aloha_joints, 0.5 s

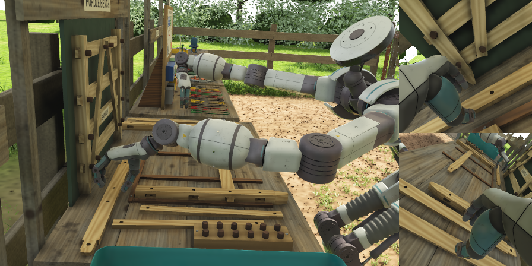R joints 126 42 -70 22 107 -109 -103, 851 -583 116, 0 0 -100, -1 100 0, 54, tips 22 20 153, 30 95 155, 5 95 155. L joints 115 44 -74 65 56 -45 28, 1060 385 58, 27 1 -96, -96 0 -27, 51, tips 21 -22 153, 30 -94 154, 6 -94 154. Torso joints 279. Base. Camera 834 1540 588, -3 -96 -29, -100 2 5
[1.999, 0.768, -1.295, 1.137, 0.983, -0.780, 0.497, 0.43, 0.021, -0.022, 0.153, 0.030, -0.094, 0.154, 0.006, -0.094, 0.154, 2.194, 0.732, -1.214, 0.377, 1.873, -1.901, -1.806, 0.46, 0.022, 0.020, 0.153, 0.030, 0.095, 0.155, 0.005, 0.095, 0.155, 0.279, 0.000, 0.000, 0.000]

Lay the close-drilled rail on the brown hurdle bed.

[2.004, 0.697, -1.293, 1.010, 1.073, -0.824, 0.393, 0.43, 0.022, -0.022, 0.153, 0.030, -0.094, 0.154, 0.006, -0.094, 0.155, 2.192, 0.738, -1.214, 0.394, 1.871, -1.898, -1.795, 0.46, 0.021, 0.021, 0.153, 0.030, 0.096, 0.155, 0.005, 0.095, 0.155, 0.279, 0.000, 0.000, 0.000]
